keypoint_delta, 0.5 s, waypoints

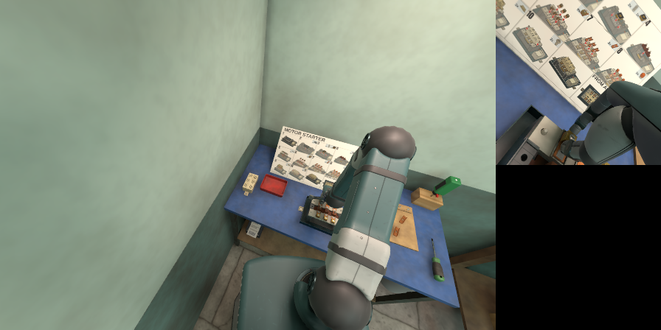R 387 867 461, 2 100 -1, 43 1 90, 4, tips 16 33 124, 16 58 126, 7 45 62. Base. Camera 956, 0 78 63, 100 0 0

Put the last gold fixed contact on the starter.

R500500500497499494503499506t500496500i500505500m500500500 B500500500
